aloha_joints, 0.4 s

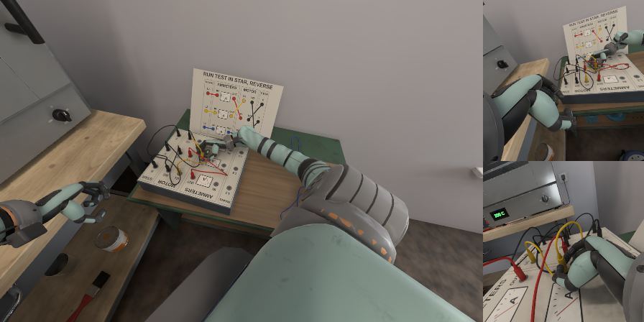R joints 15 49 -9 83 138 -64 3, 478 -274 95, -15 88 -45, 98 20 7, 2, tips 16 29 90, 15 49 91, 5 37 56. L joints 48 39 -32 125 87 -91 75, 416 19 225, -25 -40 -88, -85 53 0, 11, tips 14 -22 90, 14 -57 92, 6 -36 62. Torso joints 218. Base. Head -46 46. Camera 127 -59 609, 36 -50 -79, -72 -69 11
[0.841, 0.673, -0.560, 2.177, 1.514, -1.586, 1.313, 0.14, 0.014, -0.022, 0.090, 0.014, -0.057, 0.092, 0.006, -0.036, 0.062, 0.261, 0.850, -0.161, 1.455, 2.413, -1.121, 0.056, 0.02, 0.016, 0.029, 0.090, 0.015, 0.049, 0.091, 0.005, 0.037, 0.056, 0.218, 0.000, 0.000, 0.000, -0.810, 0.802]

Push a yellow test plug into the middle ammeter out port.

[0.841, 0.673, -0.560, 2.179, 1.514, -1.586, 1.315, 0.14, 0.014, -0.022, 0.090, 0.014, -0.056, 0.091, 0.006, -0.037, 0.063, 0.254, 0.879, -0.152, 1.500, 2.415, -1.110, 0.093, 0.11, 0.014, 0.024, 0.091, 0.014, 0.055, 0.091, 0.005, 0.037, 0.061, 0.218, 0.000, 0.000, 0.000, -0.808, 0.801]
